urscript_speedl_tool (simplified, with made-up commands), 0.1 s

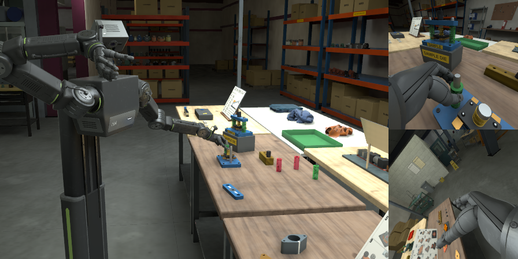R -211 72 1147, 94 23 -25, -32 30 -90, 81, tips 13 -10 103, 18 89 104, 3 90 105, -11 90 102, -24 88 86. L 193 629 2223, 66 73 -17, -30 6 -95, 25, tips 13 -19 105, 19 -56 106, 6 -56 106, -8 -36 47, -19 -35 42. Base. Camera 714, 0 23 97, 100 0 0

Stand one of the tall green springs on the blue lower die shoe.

right: speedl(in_tool([0.000, 0.000, 0.000, 0.00, 0.00, 0.00]), a=5)
right: rq_move(0)
right: set_thumb([0.000, 0.000, 0.000])
right: set_index([0.000, 0.000, 0.000])
right: set_middle([0.000, 0.000, 0.000])
right: set_ring([0.000, 0.000, 0.000])
right: set_little([0.000, 0.000, 0.000])
left: speedl(in_tool([0.028, 0.000, -0.028, 0.00, 0.00, 0.00]), a=5)
left: rq_move(171)
left: set_thumb([0.001, 0.016, 0.001])
left: set_index([0.002, -0.020, 0.001])
left: set_middle([0.000, 0.000, 0.000])
left: set_ring([0.000, 0.000, 0.000])
left: set_little([0.000, 0.000, 0.000])
set_base([0.000, 0.000, 0.00])
